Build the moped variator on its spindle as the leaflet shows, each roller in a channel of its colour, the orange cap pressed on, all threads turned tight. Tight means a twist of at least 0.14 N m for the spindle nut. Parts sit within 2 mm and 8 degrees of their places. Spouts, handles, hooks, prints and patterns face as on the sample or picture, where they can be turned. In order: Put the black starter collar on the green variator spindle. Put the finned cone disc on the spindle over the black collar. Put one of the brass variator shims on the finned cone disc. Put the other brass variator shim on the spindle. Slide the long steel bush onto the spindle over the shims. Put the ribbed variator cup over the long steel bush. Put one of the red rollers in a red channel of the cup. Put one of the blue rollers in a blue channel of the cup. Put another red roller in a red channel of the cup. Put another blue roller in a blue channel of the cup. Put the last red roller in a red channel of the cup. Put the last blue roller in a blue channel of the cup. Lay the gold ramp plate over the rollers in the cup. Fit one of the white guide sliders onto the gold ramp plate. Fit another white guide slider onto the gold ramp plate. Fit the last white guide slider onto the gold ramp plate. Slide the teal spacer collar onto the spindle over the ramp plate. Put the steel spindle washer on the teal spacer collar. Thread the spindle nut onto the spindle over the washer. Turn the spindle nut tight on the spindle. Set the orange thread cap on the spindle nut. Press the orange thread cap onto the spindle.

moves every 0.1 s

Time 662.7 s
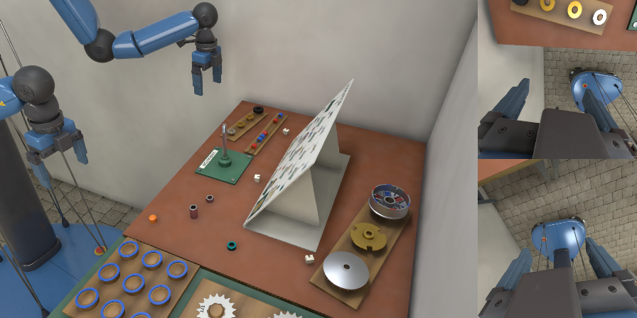C538 R398649423500600500447500415094e322615427 L476649534500600500447500415094e399610523

L500500500500500500460
R499501495 L502500500500503500500
R499502487 L507501500501508499500
R499504475 L511503499502512498500
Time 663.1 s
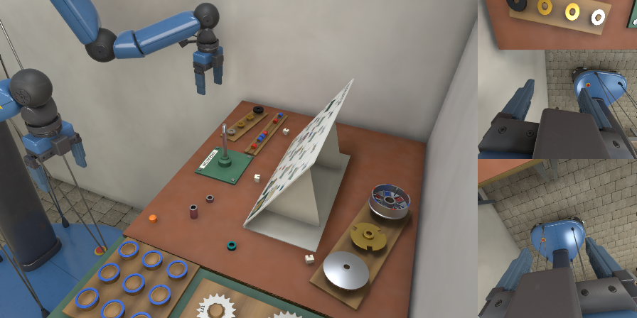C538 R398650419500600500447500415094e322615427 L478650534501600501440501420070e400609523

R498506462 L514504499503516498500
R498506462 L515503499504518498500
R499505472 L515503499504518498500
R499503484 L515504499504518499500
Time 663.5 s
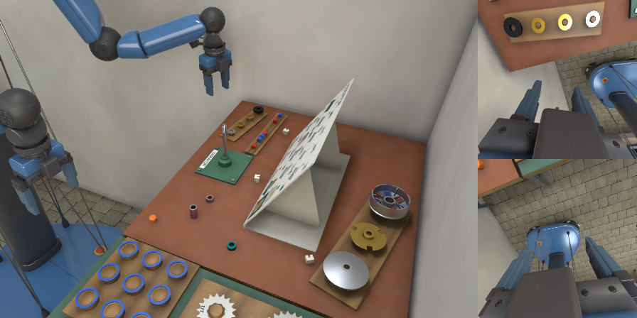C538 R397652405500600501447500415094e322615424 L485651533504600506421507439054e403608523

R500500494 L515504500504517499500
L516504500503517499500
L516503501504518499500
L515503500504518499500
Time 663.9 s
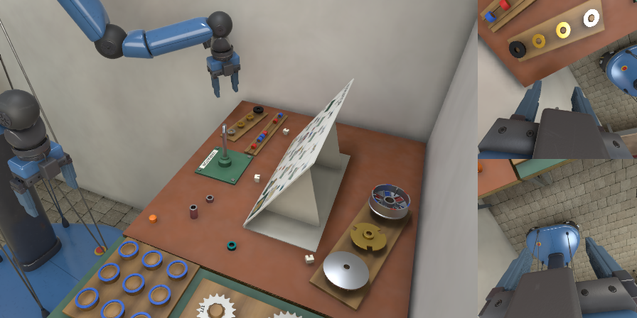C538 R397652405500600500447500415094e323615424 L492653533508599510408511463054e408606522

L515503500504517499500
L515503501505517499500
L515503501505518500500
L516503500505518500500
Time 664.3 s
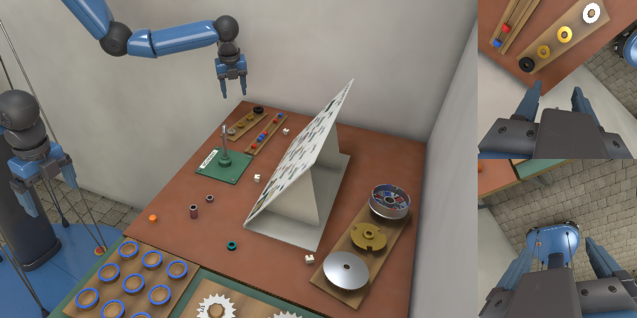C538 R397652404500600500447500415094e323615424 L499655534511598515401513490054e412604521

L516503501505517500500
L515503501505517500500
L515503501505517500500
L515503501505517501500
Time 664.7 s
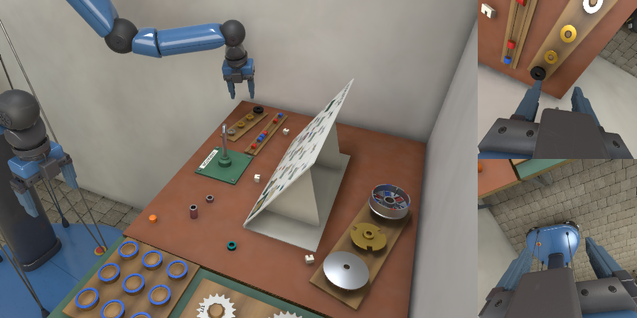C538 R397652404500600500447500415094e323615424 L506656534515597519402512518054e416601521

L515502502505517501500
L516503502506517501500
L516503502506517501500
L515502501506517501500
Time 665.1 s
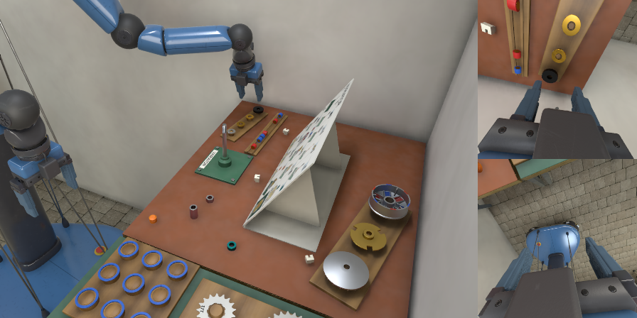C538 R397652404500600500447500415094e323615424 L513658535518596523410507544054e422597520

L515502501506517502500
L514502502506515502500
L511502502505512501500
L507501501503508500500
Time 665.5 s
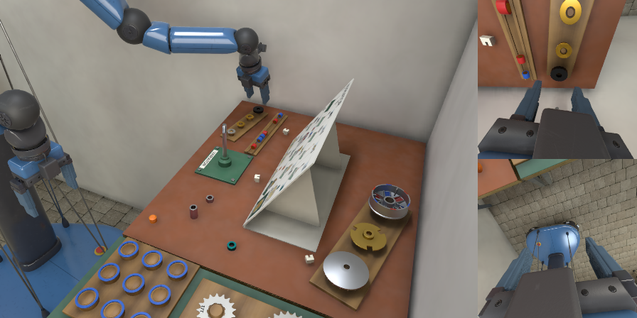C538 R397652404500600500447500415094e323615424 L518659535521594526422500562054e426594519

hold
L500499500500501500500
hold
L500500500
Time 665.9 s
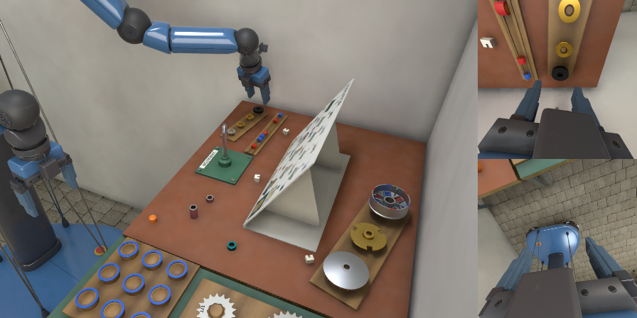C538 R397652404500600500447500415094e323615424 L519659535522594526423500564054e427593519

L500504500500497500500
L499510501500495500500
L498516501500493500500
L497520500500491500500
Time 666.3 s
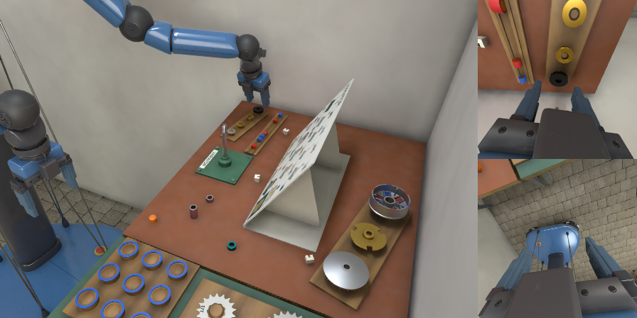C538 R397652404500600500447500415094e323615424 L518664536519594528418500557054e428592519

L498519500500493500500
L499515500
L500513500500499500500
L500511500
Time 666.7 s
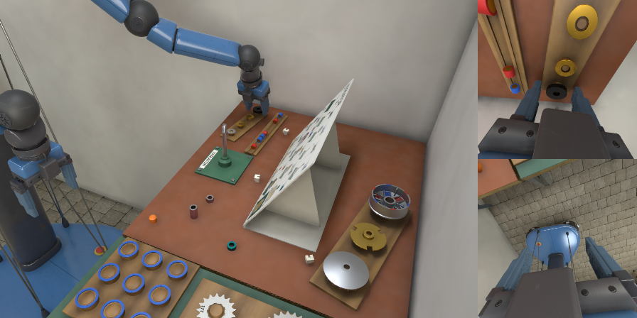C538 R397652404500600500447500415094e323615424 L518671536518594529415500552054e433588519

L499507500
hold
L500500500
hold
L500499500500500500460
L500499500500500500460
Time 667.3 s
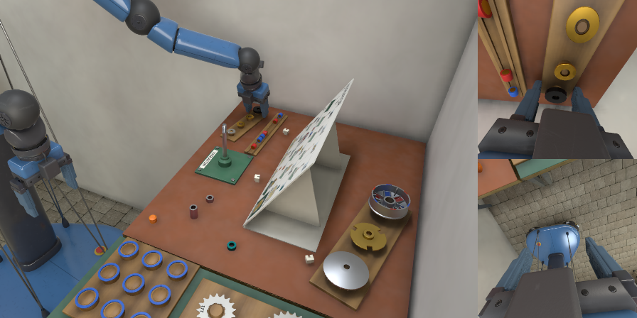C538 R397652404500600500447500415094e323615424 L518673536518594529415500552054e434587519

L500500500500500500460
hold
L500500500500500500460
L500500500500500500464
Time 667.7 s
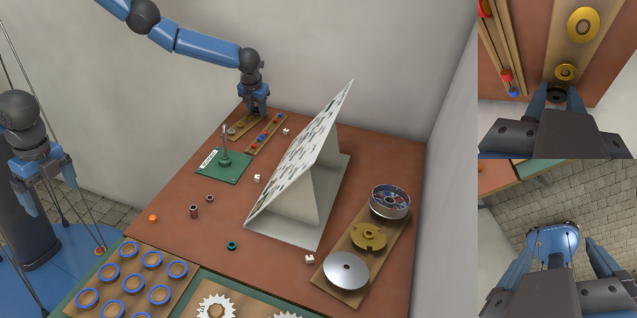C538 R397652404500600500447500415094e323615424 L518673536518594529415500552036e434586519

hold
hold
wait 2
L499491500
L498482497
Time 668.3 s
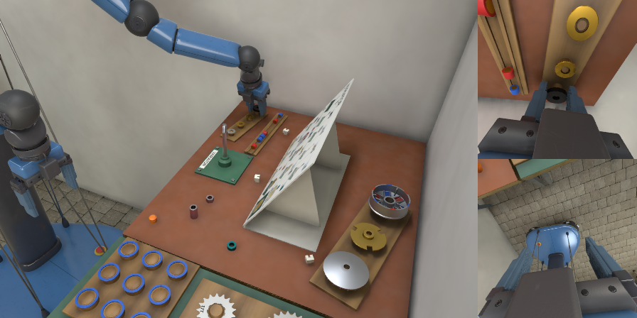C538 R398652404500600500447500415094e323615424 L518670535518594529415500553036e433588519

L494475488500497500500
L489471477500495500500
L484472466500493500500
L481475459499491501500
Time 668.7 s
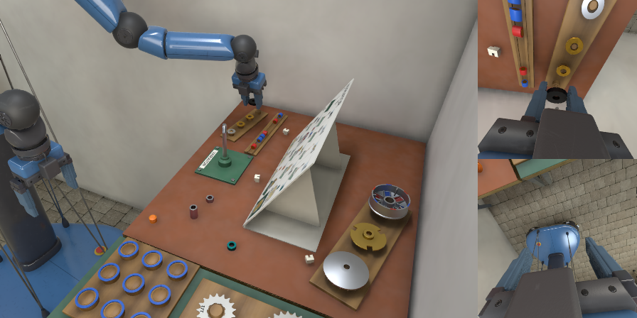C538 R397652405500600500447500415094e323615424 L512658524515594530411500545036e425595515

L480476456499490501500
L480476456500490500500
L480476457500490500500
L480475457500490501500
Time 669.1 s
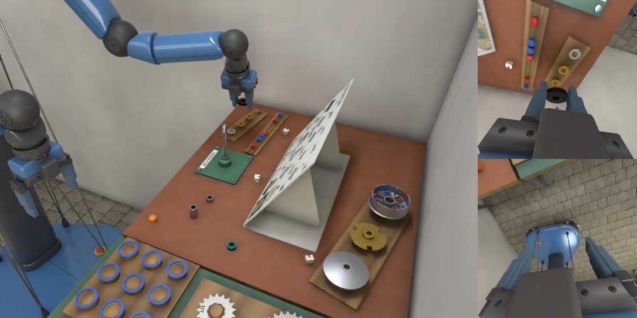C538 R397652404500600500447500415094e323615424 L503648505511594532405501531036e420598507

L480476456500490501500
L480477455500490500500
L482481453500490500500
L484485451500490501500
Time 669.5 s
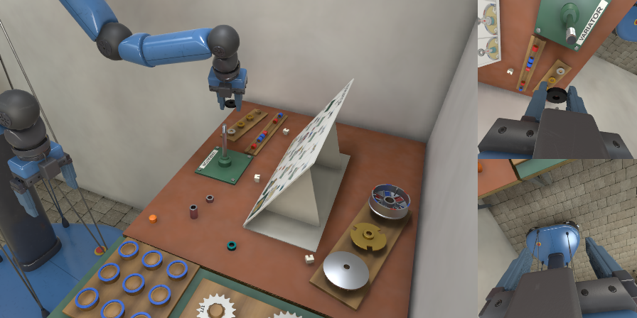C538 R397652404500600500447500415094e323615424 L495639485506594533401500517036e419596498

L488493450500490501500
L492500453501490500500
L495503464500493500500
L498504476500496500500
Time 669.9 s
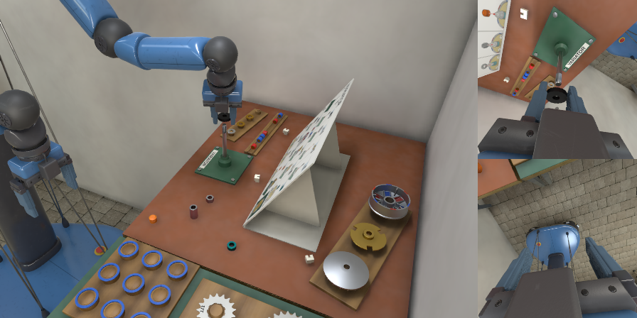C538 R398652404500600500447500415094e323615424 L492639466501594534400500504036e422590487

L499503489
hold
hold
hold
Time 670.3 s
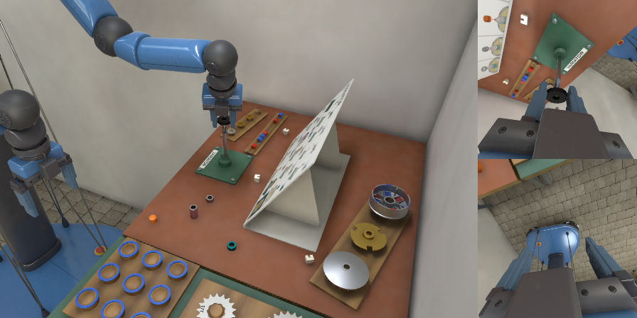C538 R397652405500600500447500415094e323615424 L491639465501594534400500503036e422589486

L500501502
L500502503
L500503502
L500505501
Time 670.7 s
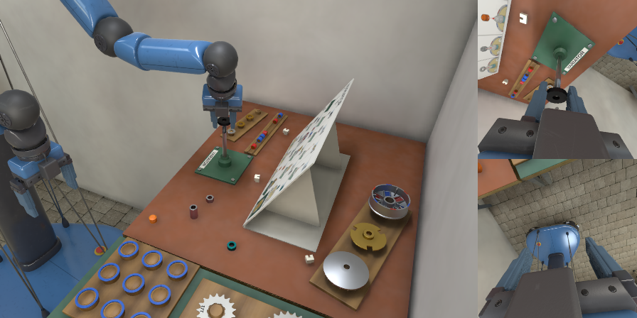C538 R397652404500600500447500415094e323615424 L492641466501594535400500504036e422589486

L500506500
L500507500
L500510500
L500513501
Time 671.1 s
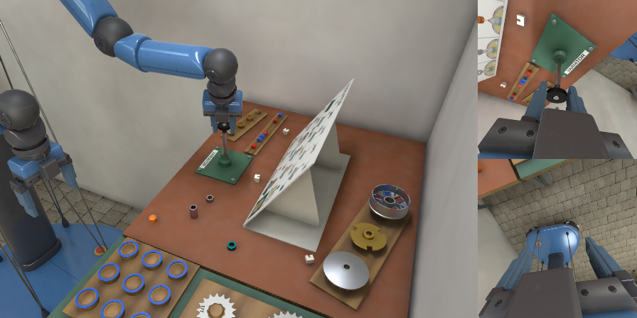C538 R397652404500600500447500415094e323615424 L491645466501594535400500504036e422589486

L500511500
L500508500
L500506500
L500505500
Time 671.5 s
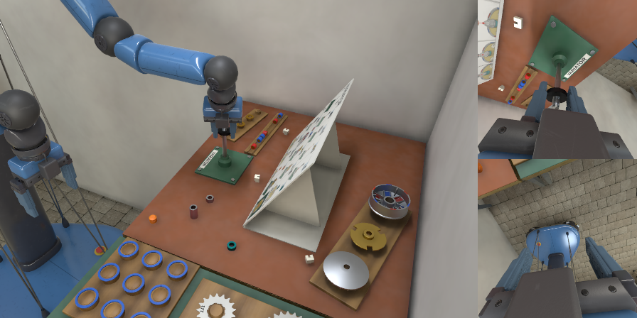C538 R397652404500600500447500415094e323615424 L492648465501594535400500503036e422589486

hold
hold
hold
L500506500
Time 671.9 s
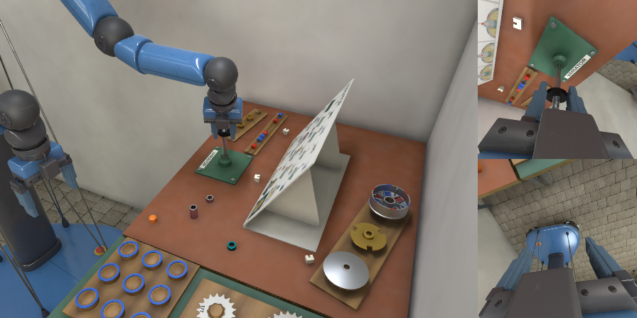C538 R397652404500600500447500415094e323615424 L492649465501594534400500503036e422589486

L500513500
L500519500
L501524500
L501527500
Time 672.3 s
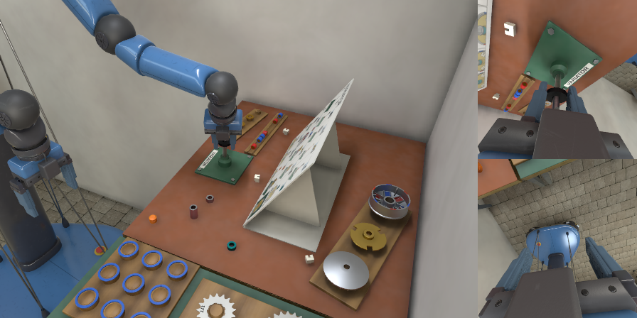C538 R397652404500600500447500415094e323615424 L492659465501594535400500503036e424587485

L501526500
L501521500499500499500
L501515500
L500510500
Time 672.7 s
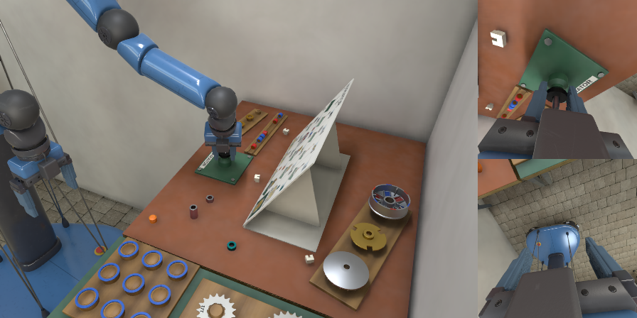C538 R397652404500600500447500415094e323615424 L492668465501594534400500503036e427583484

L500506500500500500500
hold
L500500500
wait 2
L500500500500500500513
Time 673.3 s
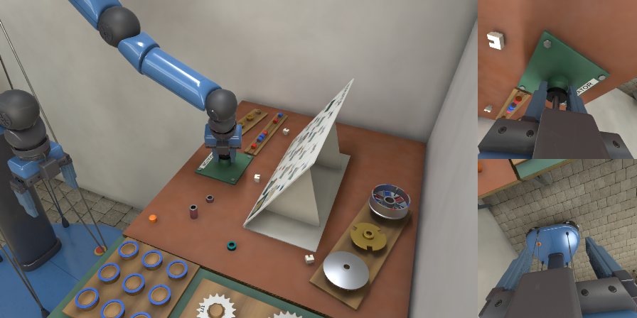C538 R397652404500600500447500415094e323615424 L492669465501594534400500503036e428582483

hold
hold
hold
hold
hold
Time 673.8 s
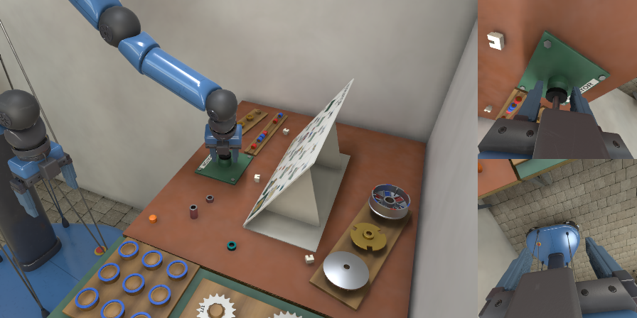C538 R397652404500600500447500415094e323615424 L492669465501594534400500503049e428581483

R498499496500502500500 L500495500
R497498488500505500500 L500488500
R495497478500510500500 L500476501
R493496467500515500500 L500461500
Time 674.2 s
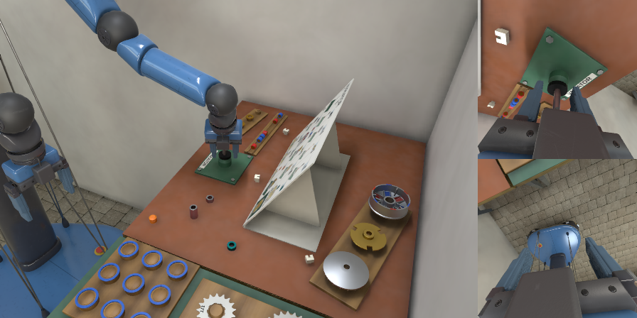C538 R396651399500600500440500420094e323615423 L492663465501594534400500503049e425586485

R491495461500518500500 L499452500
R490494459499518499500 L499449500
R491495458499518499500 L496454501500500500500
R492495459499518499500 L490462503498500499500
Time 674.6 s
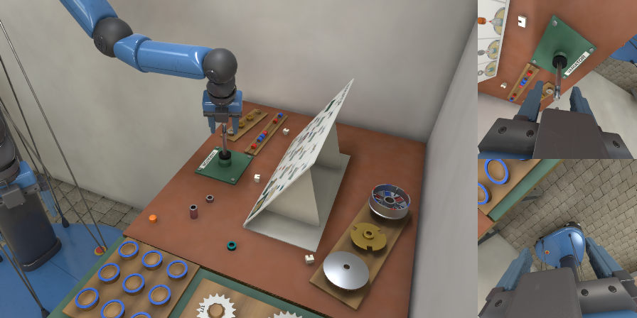C538 R392649381501600500421501439094e325614419 L491642465502594533400501503049e421590487

R491494460499518500500 L481476505495501496500
R491494461499518500500 L472491506492501492500
R491494460500518500500 L463500508490501490500
R490494460500518500500 L456503510490502491500
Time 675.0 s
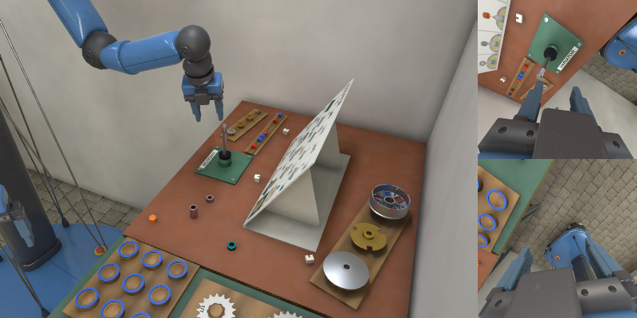C538 R388647363501600499407501464094e329612412 L480636468513597522401512504049e407603495

R490495460500518500500 L451505511491502494500
R491495459500518501500 L450506512492501496500
R491494459500518501500 L451506512493500498500
R491494459500518501500 L451506512494500500500
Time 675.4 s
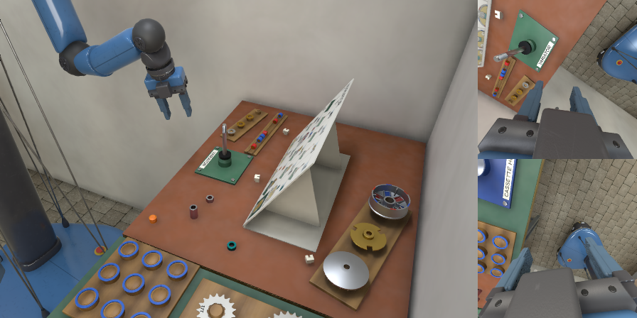C538 R384645345501600500400501491094e333609402 L458638473520597509402520504049e385613508

R492495460500518501500 L450507512494501502500
R492495460500518500500 L449507513495501503500
R492495464500517500500 L449506513496500503500
R493495472499513500500 L449505513496500503500
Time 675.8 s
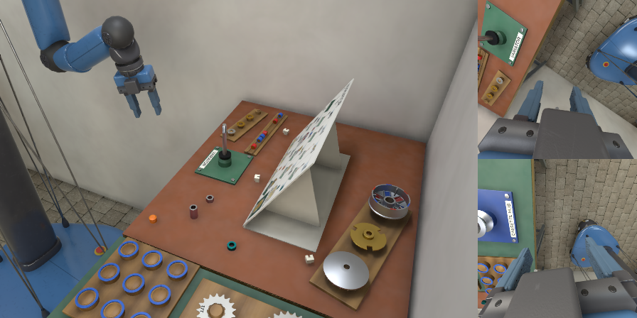C538 R380643327500600501402500519094e336604391 L436641479518598501402518503049e366616520

R496497483499507500500 L449506513497500504500
R498499494 L449506514498500506500
L450506514498500507500
L451505514500500508500
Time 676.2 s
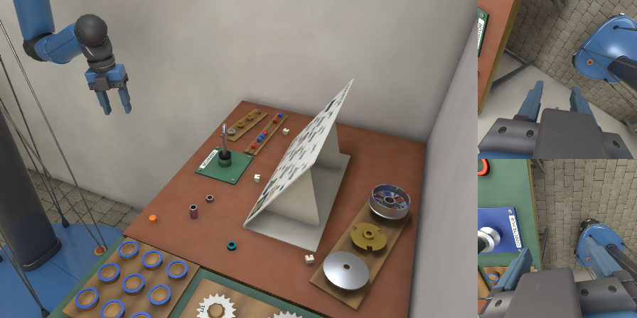C538 R379642323500600500403500525094e336602388 L413643485510599497401510503049e349613534

L457504511501500508500
L470503508501500506500
R501500499500501500500 L482502505501500504500
L493501502
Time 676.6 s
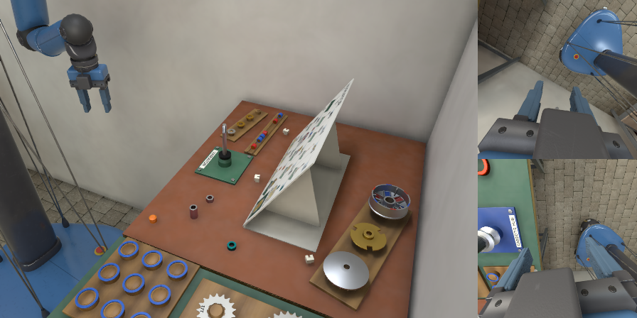C538 R379642323500600500403500525094e336602388 L399644489502600499400502503049e343609542

R500500500500500500500
hold
hold
R500497500 L500498500
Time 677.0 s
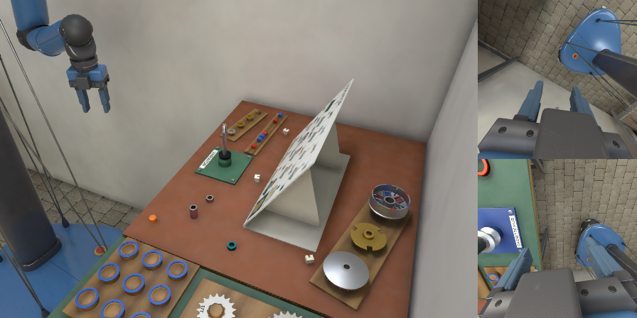C538 R379642323500600500403500525094e336602388 L399645489501600499400501503049e343609542

R500491500e500492500 L499492500e500492500
R500484500e500483500 L500484500e500483500
R500480500e500479500 L500480500e499479500
R500482501e500481500 L500482500e500481500
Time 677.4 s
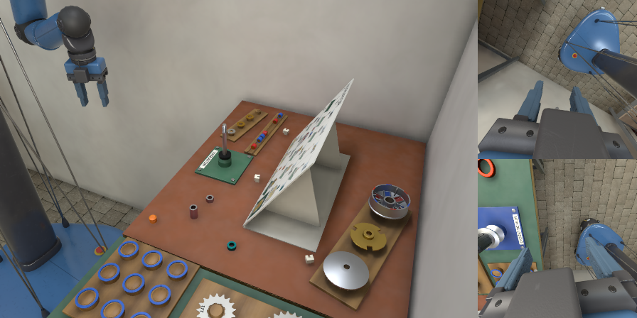C538 R379636323500600500403500525094e336596388 L399638489501600499400501503049e343603542

R500489501e500488500 L500489500e500487500
hold
hold
hold
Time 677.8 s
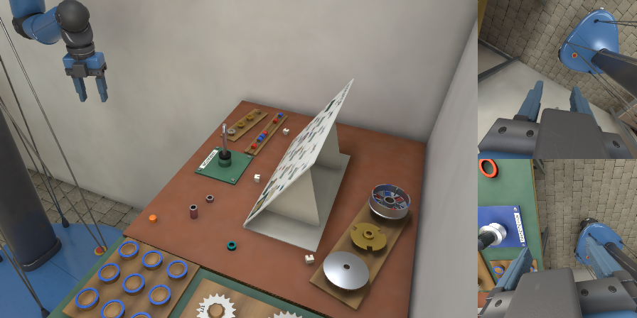C538 R379633323500600500403500525094e336593388 L399636489501600499400501503049e343600542

hold
hold
B501501501
B505503504
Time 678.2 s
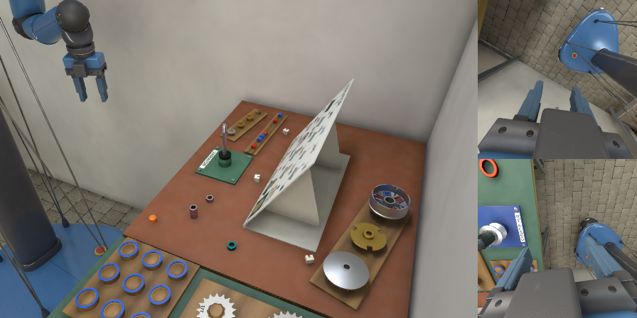C538 R380633323500600500403500525094e337593388 L399636489501600499400501503049e343600542

R500499500 B512507510
B519512515
B524516519
B528519523
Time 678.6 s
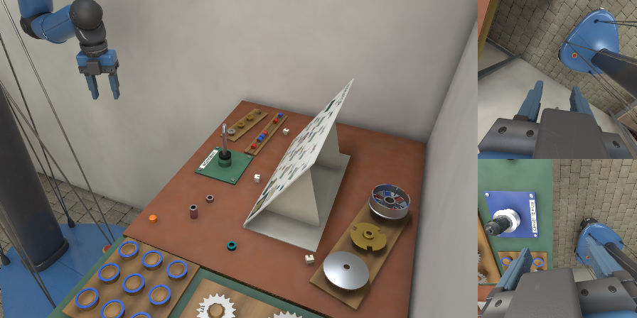C538 R398633326500600500402500520094e349593389 L409635493502600499400502498049e349600543

B532522527
B535524529
B535524529
B534523529
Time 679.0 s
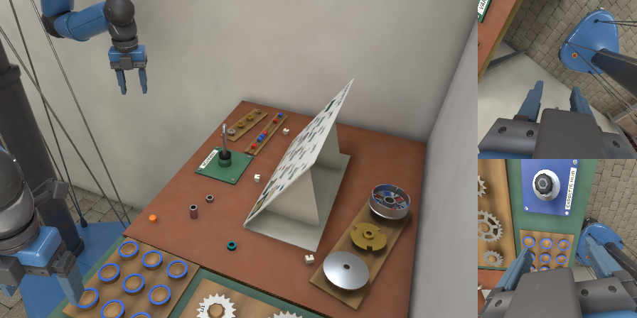C538 R431633335500600500401500512094e376593393 L427636502501600499401501489049e362600547

B533522528
B532521526
B529519523
B524516520
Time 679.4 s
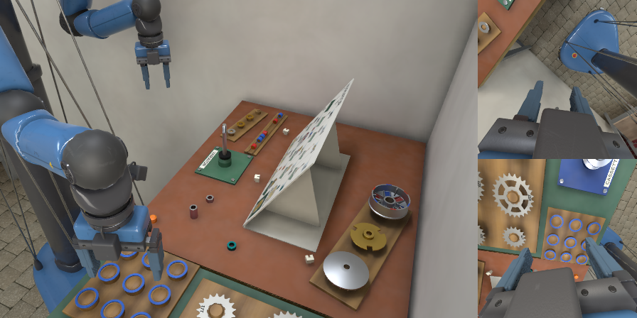C538 R459633345500600500400500504094e400593398 L442636511501600499402501481049e374600551

L498499500 B518512516
B512508511
B506504505
B503501502
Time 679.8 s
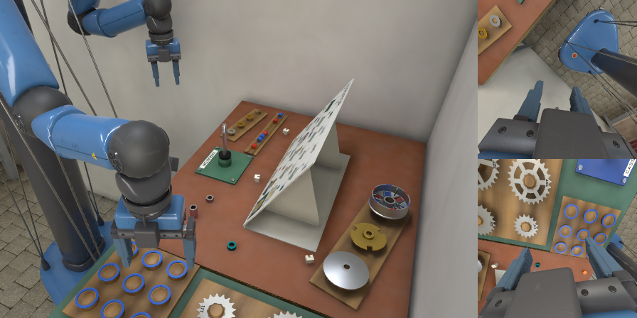C538 R468633349500600500400500501094e410593401 L446636515501600499402501478049e379600553

B506501504
B512504508
B518506512
B523508516
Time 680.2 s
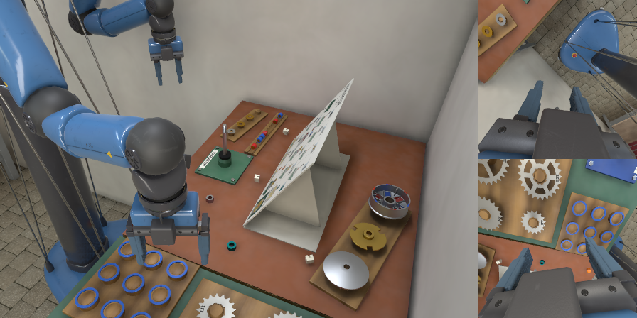C538 R477633351500600500400500498094e417593402 L450635516502600500403502475049e382600553

B528510519
B532511521
B534511523
B535512525
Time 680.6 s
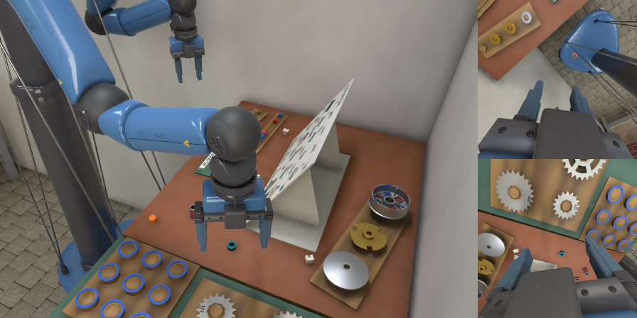C538 R502633360500600500400500491094e437593406 L465636523501600500405501469049e392600554

B535512525
B536512525
B535512524
B533511523
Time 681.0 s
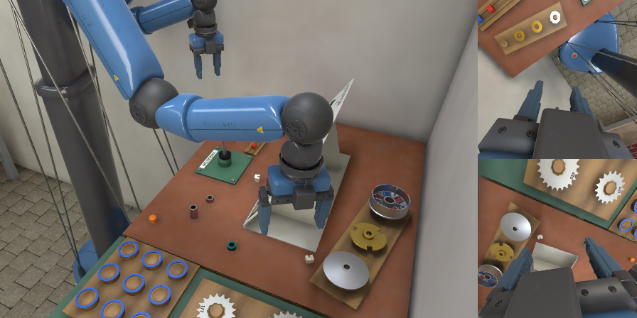C538 R529633370500600500401500484094e460593411 L479636530501600500408501462049e404600556

B530510521
B526509519
B522508515
B517506512
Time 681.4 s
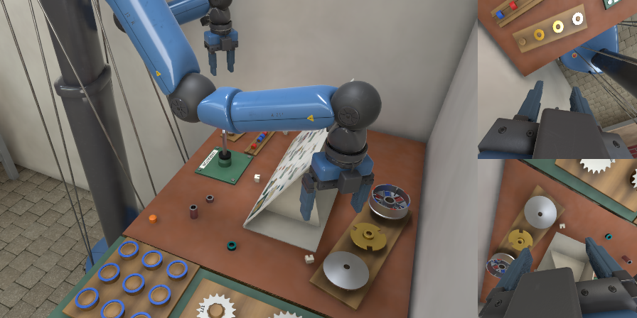C538 R547633380500600500402500478094e478593417 L488636536501600500410501457049e413600558

B512503508
B505501504
hold
hold
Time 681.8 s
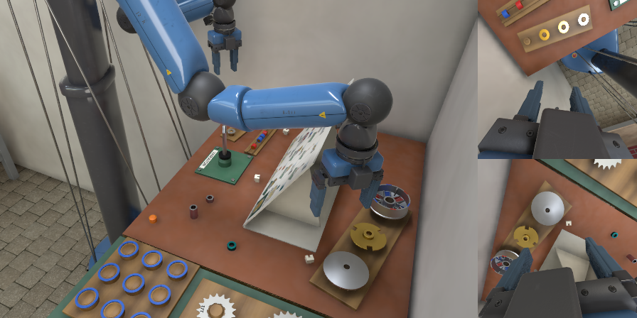C538 R550633381500600500403500477094e482593419 L490636537501600500410501456049e415600558

hold
hold
hold
R502502500
